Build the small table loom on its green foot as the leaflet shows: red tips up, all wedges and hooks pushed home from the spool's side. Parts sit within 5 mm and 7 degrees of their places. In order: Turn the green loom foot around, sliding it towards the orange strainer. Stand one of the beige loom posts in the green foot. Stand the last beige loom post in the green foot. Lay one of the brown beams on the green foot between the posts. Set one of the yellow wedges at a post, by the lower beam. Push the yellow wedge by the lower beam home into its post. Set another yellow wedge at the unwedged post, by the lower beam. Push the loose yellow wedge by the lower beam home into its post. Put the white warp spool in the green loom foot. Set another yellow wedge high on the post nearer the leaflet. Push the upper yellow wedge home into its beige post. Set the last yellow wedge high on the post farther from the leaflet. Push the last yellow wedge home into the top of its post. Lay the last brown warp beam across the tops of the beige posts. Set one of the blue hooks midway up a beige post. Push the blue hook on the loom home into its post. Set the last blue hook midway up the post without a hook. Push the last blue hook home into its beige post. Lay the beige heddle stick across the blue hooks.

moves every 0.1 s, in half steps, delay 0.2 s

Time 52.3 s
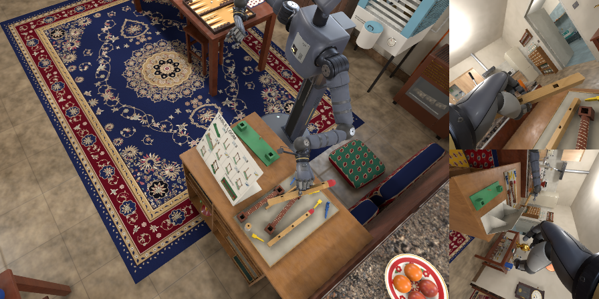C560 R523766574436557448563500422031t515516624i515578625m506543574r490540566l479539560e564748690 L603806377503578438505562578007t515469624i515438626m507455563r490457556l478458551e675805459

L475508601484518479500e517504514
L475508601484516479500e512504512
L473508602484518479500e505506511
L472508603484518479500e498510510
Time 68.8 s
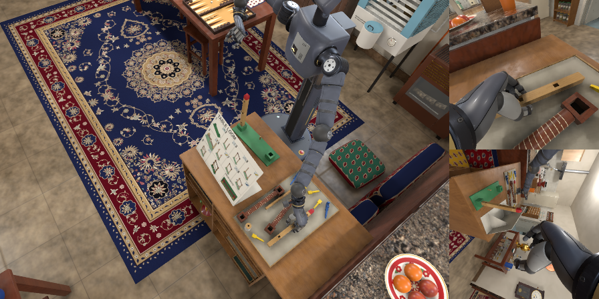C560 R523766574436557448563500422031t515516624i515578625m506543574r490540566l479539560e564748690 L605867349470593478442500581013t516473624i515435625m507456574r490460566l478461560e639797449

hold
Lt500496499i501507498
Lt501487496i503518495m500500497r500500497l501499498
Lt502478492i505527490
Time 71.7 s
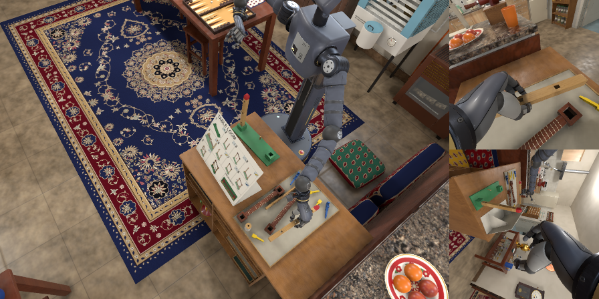C560 R522766574436557448563500422031t515516624i515578625m506543574r490540566l479539560e564748690 L605848350470593480445500583008t515470624i515439625m507455563r490457556l478458551e652796447

L498478514505536491500
L497478517505536491500t505475491i505525489
L496478521503536492500
L495478524503536492500
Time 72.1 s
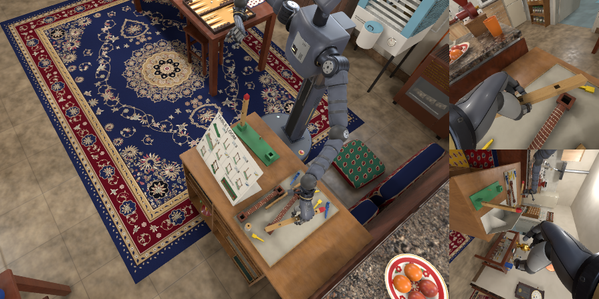C560 R522766574436557448563500422031t515516624i515578625m506543574r490540566l479539560e564748690 L605842353473596492468499595008t515470624i515439625m507455563r490457556l478458551e659793445

L495476528504536494500
L496474530502536495500e541474495
L495476533499538494500e543470494
L494474536499538494500
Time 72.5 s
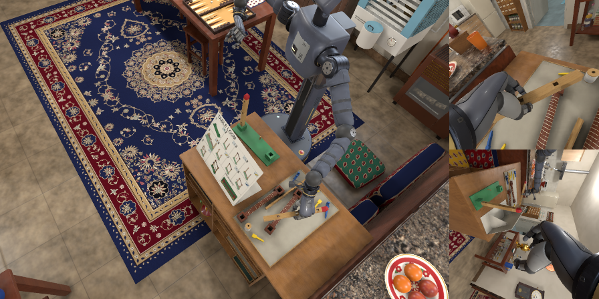C560 R523766574436557448563500422031t515516624i515578625m506543574r490540566l479539560e564748690 L604837358477597501495498600008t517470624i515439625m507455563r490457556l478458551e666789445

L493474538498536495500
L494474540498536495500
L495474542496536495500t501474490
L494474545496536495500
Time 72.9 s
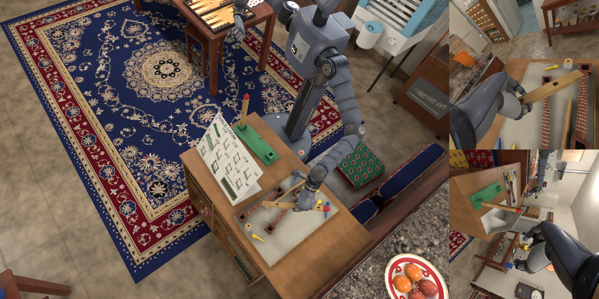C560 R523766574436557448563500422031t515516624i515578625m506543574r490540566l479539560e564748690 L603831367483598505523499597008t517470624i515439625m507455563r490457556l478458551e675784444

L493476547495536498500
L493474547493536499500
L494476549492536497500
L494476549492536497500
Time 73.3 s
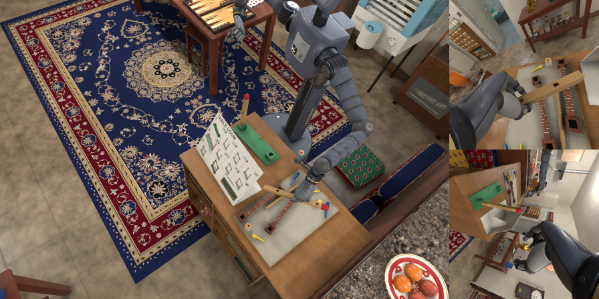C560 R523766574436557448563500422031t515516624i515578625m506543574r490540566l479539560e564748690 L602825376488599505549501587008t516470624i515439625m507455563r490457556l478458551e683780445

L494478551490536498500
L493478553488536499500
L493480553489534500500
L493482553489534500500
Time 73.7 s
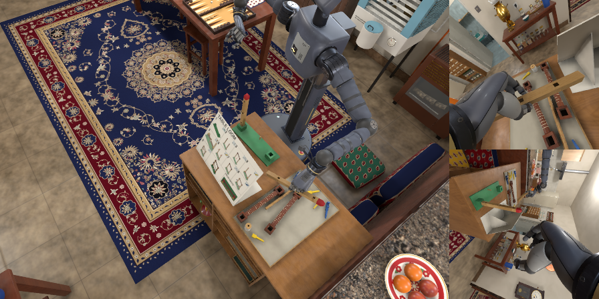C560 R522766574436557448563500422031t515516624i515578625m506543574r490540566l479539560e564748690 L600819387491600501571506570008t516470624i515439625m507455563r490457556l478458551e688780449

L494482555487534499500
L494484555485534500500
L494486555484534503500
L492488556484532503500
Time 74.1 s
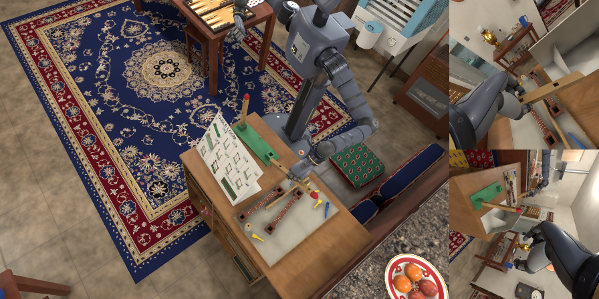C560 R523766574436557448563500422031t515516624i515578625m506543574r490540566l479539560e564748690 L599814399491599493587512548008t516470624i515439625m507455563r490457556l478458551e693784453

L494490555484532503500
L495490557482532504500e521506521
L495492557480530505500
L495494557480530505500
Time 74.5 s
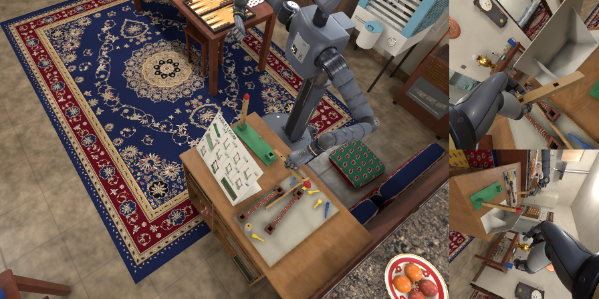C560 R523766574436557448563500422031t515516624i515578625m506543574r490540566l479539560e564748690 L597811411486598483596518523008t516470624i515439625m507455563r490457556l478458551e697787458

L494496555480530505500
L494500555478530505500
L496500554477528508500
L496502554477528508500
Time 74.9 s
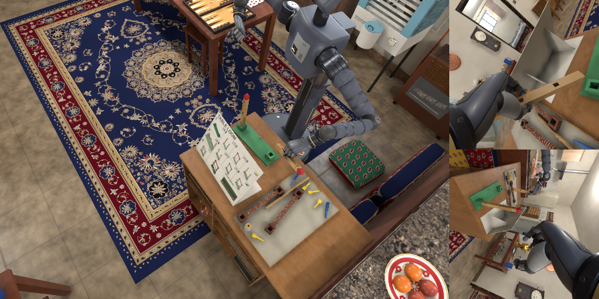C560 R523766574436557448563500422031t515516624i515578625m506543574r490540566l479539560e564748690 L596809423477593472597523497008t516470624i515439625m507455563r490457556l478458551e701789464

L495502553477526508500
L496504550475526507500
L495506548475526507500
L495508546475524509500
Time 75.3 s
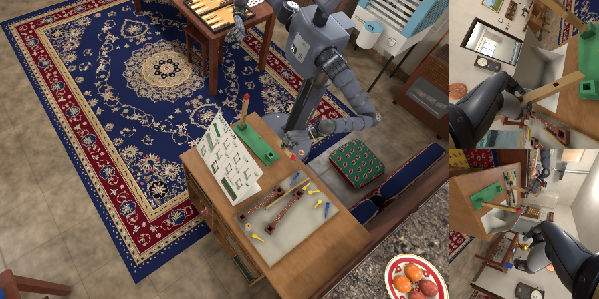C560 R523766574436557448563500422031t515516624i515578625m506543574r490540566l479539560e564748690 L595809435465585462593525472008t516470624i515439625m507455563r490457556l478458551e705793471

L496510544474522510500
L497510541472522510500
L497512537472522510500t501475491i505526489
L495514533472522510500
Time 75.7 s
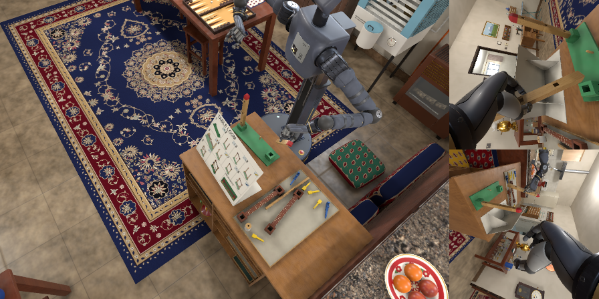C560 R522766574436557448563500422031t515516624i515578625m506543574r490540566l479539560e564748690 L593809445452574453584523450008t516470624i515439625m507455563r490457556l478458551e709794478

L494514527470520511500
L495516522470520511500
L496518520470518511500
L495522513470516511500
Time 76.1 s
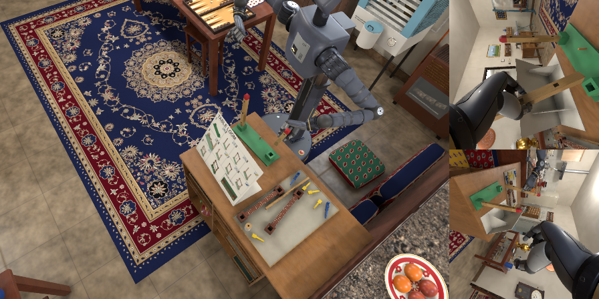C560 R523766574436557448563500422031t515516624i515578625m506543574r490540566l479539560e564748690 L591811452438558447573516433008t516470624i515439625m507455563r490457556l478458551e712794484

L492528506475514509500
L487532501481510506500
L488532497
L490528493496502502500
